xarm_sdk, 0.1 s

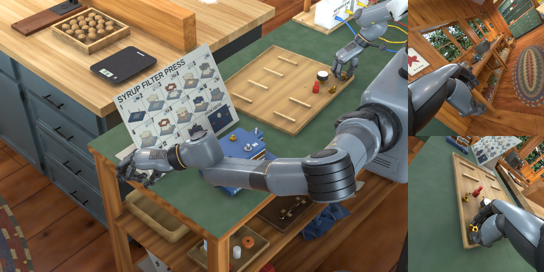R 433 -549 21, -1 0 -100, 65 76 0, 10, tips 17 35 123, 25 62 124, 6 61 124, -13 38 59. L 548 509 268, 38 24 -89, -77 -45 -45, 46, tips 17 -15 124, 26 -78 125, 6 -78 125, -13 -40 67. Base. Camera -220 1238 1294, 46 -61 -65, -81 -58 -3
right.set_servo_cartesian([432.5, -549.1, 21.3, -179.9, -0.4, 139.2])
right.set_gripper_position(90)
right.move_thumb(17.2, 34.8, 122.6)
right.move_index(24.9, 61.7, 123.9)
right.move_middle(5.6, 61.2, 123.9)
right.move_ring(-13.1, 38.4, 58.8)
left.set_servo_cartesian([547.9, 508.6, 267.7, -153.4, 0.9, -59.3])
left.set_gripper_position(411)
left.move_thumb(16.8, -15.1, 123.9)
left.move_index(26.4, -77.9, 124.5)
left.move_middle(5.6, -78.1, 124.6)
left.move_ring(-13.1, -40.0, 66.7)
base.move(0.0, 0.0, 0.0)

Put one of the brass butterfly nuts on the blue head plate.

right.set_servo_cartesian([432.8, -549.2, 21.1, -179.9, -0.5, 139.2])
right.set_gripper_position(0)
right.move_thumb(18.2, 44.5, 119.5)
right.move_index(24.9, 57.0, 123.2)
right.move_middle(5.6, 56.3, 121.9)
right.move_ring(-13.3, 38.2, 59.1)
left.set_servo_cartesian([547.9, 508.6, 267.5, -153.4, 0.9, -59.4])
left.move_index(26.0, -77.7, 124.5)
left.move_middle(5.6, -78.1, 125.1)
left.move_ring(-13.3, -40.4, 66.3)
